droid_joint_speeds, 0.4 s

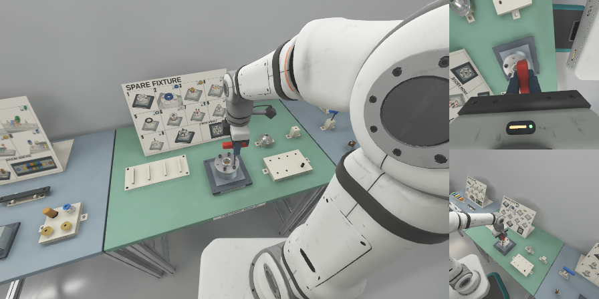R joints -18 -1 125 0 56 101, 397 111 1032, 0 0 -100, -99 -12 0, 17. Torso joints 462. Camera 0 150 1489, 65 0 -76, 0 -100 0

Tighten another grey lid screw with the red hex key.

[-0.07, 0.08, -0.11, -0.02, 0.02, -2.06, 1.00, 0.000]
